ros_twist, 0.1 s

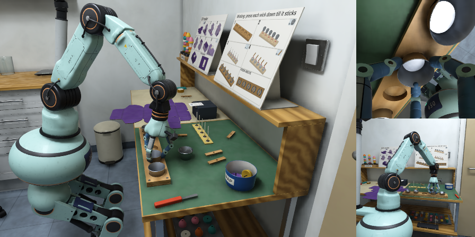R 321 -283 41, -18 0 -98, -98 1 18, 50, tips 0 -32 146, 29 16 146, -29 17 146. Base. Camera 249 -1064 503, 19 91 -38, 98 -21 -1

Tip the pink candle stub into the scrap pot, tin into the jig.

twist: {linear: {x: -0.001, y: 0.001, z: 0.008}, angular: {x: 0.00, y: 0.00, z: 0.00}}
gripper: {position: 0.035}
thumb: {thumb_x: 0.000, thumb_y: -0.017, thumb_z: 0.013}
index: {index_x: 0.022, index_y: 0.019, index_z: 0.010}
middle: {middle_x: -0.028, middle_y: 0.020, middle_z: 0.011}
cmd_vel: {linear: {x: 0.000, y: 0.000}, angular: {z: 0.00}}
